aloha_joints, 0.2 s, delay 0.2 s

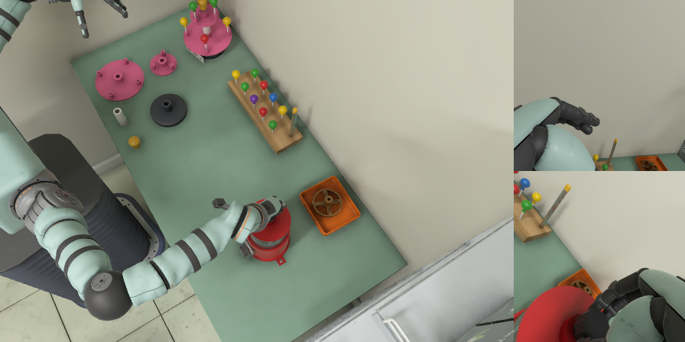R joints 34 117 -39 96 128 -49 13, 444 -545 238, -1 0 -100, 100 -4 -1, 24, tips 12 23 104, 18 59 105, 4 59 105. L joints 94 44 -23 113 -133 97 -105, 404 -26 523, -6 -85 -53, -100 8 -2, 81, tips 13 10 103, 18 -89 104, 3 -89 105. Torso joints 266. Camera 201 -787 1335, 25 30 -92, 75 -66 0
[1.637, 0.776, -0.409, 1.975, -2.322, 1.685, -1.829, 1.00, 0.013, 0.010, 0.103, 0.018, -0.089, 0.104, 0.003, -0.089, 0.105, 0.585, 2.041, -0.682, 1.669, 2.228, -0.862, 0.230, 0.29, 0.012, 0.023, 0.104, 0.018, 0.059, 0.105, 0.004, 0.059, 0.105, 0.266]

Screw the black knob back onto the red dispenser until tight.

[1.641, 0.773, -0.413, 1.971, -2.324, 1.684, -1.829, 1.00, 0.013, 0.010, 0.103, 0.018, -0.089, 0.104, 0.003, -0.089, 0.105, 0.630, 1.841, -0.482, 1.800, 1.713, -1.599, 1.755, 0.11, 0.016, 0.040, 0.099, 0.017, 0.047, 0.102, 0.003, 0.053, 0.103, 0.266]
